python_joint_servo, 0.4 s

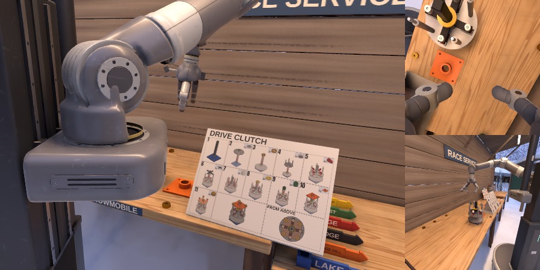R joints -32 57 68 83 -71 86 -5, 225 599 308, -14 2 -99, 15 99 0, 59, tips 0 -42 165, 30 124 157, 0 40 167, -30 125 157. Torso joints 874. Base. Camera 172 -490 496, 12 96 -27, 99 -11 5
arm.servo_j([-0.560, 1.002, 1.185, 1.442, -1.237, 1.508, -0.093])
arm.gripper.move(0.059)
arm.move_thumb(0.000, -0.042, 0.165)
arm.move_index(0.030, 0.124, 0.157)
arm.move_middle(0.000, 0.040, 0.167)
arm.move_ring(-0.030, 0.125, 0.157)
torso.move(0.874)
base.move(0.000, 0.000, 0.000)

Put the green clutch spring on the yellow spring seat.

arm.servo_j([-0.421, 1.047, 1.161, 1.382, -1.199, 1.402, 0.285])
arm.move_ring(-0.030, 0.125, 0.158)
